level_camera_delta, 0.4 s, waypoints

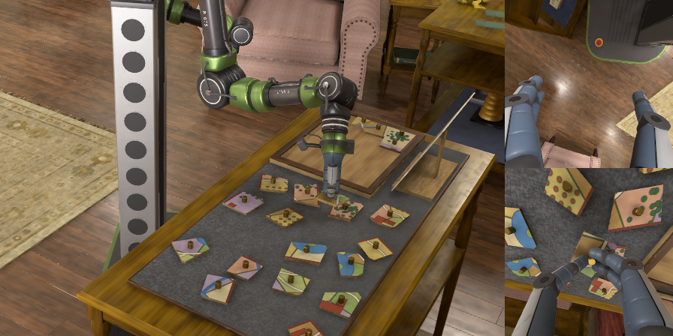R 243 946 1470, 6 100 -5, 12 4 99, 3, tips 0 -9 145, 12 9 147, -12 11 147. L -15 1087 2223, 16 99 -1, -99 16 3, 126, tips 0 75 145, 12 -74 147, -12 -74 147. Base. Camera 1826, 3 52 85, 100 -6 0

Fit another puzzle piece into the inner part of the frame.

R529487573496564468497t500503499i500498499m500498499 L500500500 B500500500
